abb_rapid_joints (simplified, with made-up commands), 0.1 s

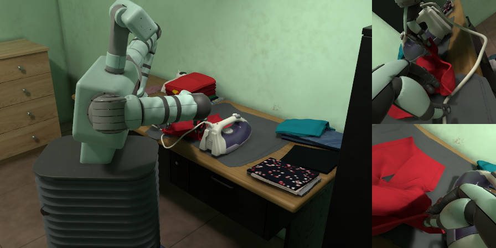R joints 103 -7 -91 77 -147 69 -104, 352 285 53, -16 14 -98, 86 50 -7, 0, tips 12 36 105, 19 44 106, 4 40 104. L joints -45 122 -39 143 81 73 -53, 192 369 34, 21 -7 -97, -93 29 -22, 30, tips 12 -18 105, 18 -61 106, 4 -61 105. Torso joints 183. Camera 331 -1213 788, -2 91 -42, 100 2 -1
T_ROB_R: MoveAbsJ [102.5,-7.3,-90.8,77.1,-147.1,68.5,-103.6], v10, fine, tool0;
T_ROB_R: g_MoveTo 0.0;
T_ROB_R: Set_thumb [12.3,36.1,105.2];
T_ROB_R: Set_index [18.6,44.4,106.2];
T_ROB_R: Set_middle [3.8,40.2,104.4];
T_ROB_L: MoveAbsJ [-45.4,122.3,-39.1,142.8,81.1,73.5,-53.4], v10, fine, tool0;
T_ROB_L: g_MoveTo 30.1;
T_ROB_L: Set_thumb [12.4,-18.0,104.7];
T_ROB_L: Set_index [17.7,-60.9,105.6];
T_ROB_L: Set_middle [3.5,-60.5,104.9];
Set_torso [182.9];

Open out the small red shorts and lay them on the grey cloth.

T_ROB_R: Set_thumb [19.6,79.8,74.1];
T_ROB_R: Set_index [13.6,12.1,86.1];
T_ROB_R: Set_middle [4.4,28.2,96.2];
T_ROB_L: MoveAbsJ [-45.3,123.5,-39.6,142.8,80.5,74.1,-52.4], v50, fine, tool0;
T_ROB_L: g_MoveTo 31.5;
T_ROB_L: Set_thumb [12.4,-15.5,104.7];
T_ROB_L: Set_index [17.7,-62.9,105.6];
T_ROB_L: Set_middle [3.5,-63.0,105.0];
